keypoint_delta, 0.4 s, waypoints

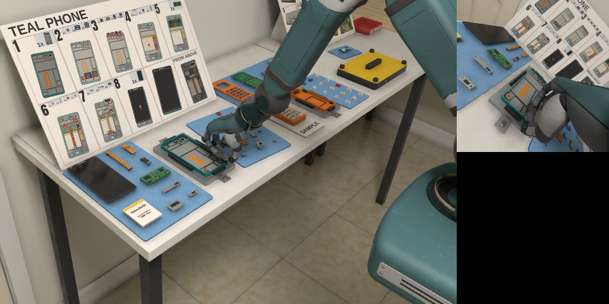R 26 679 929, 1 100 1, -77 0 64, 8, tips 18 30 106, 18 63 108, 6 44 65. Base. Camera 1507, 4 58 81, 100 -7 0

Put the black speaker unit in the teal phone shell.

R501505500491500504504500493t500502499i500496499m500500500 B500500500
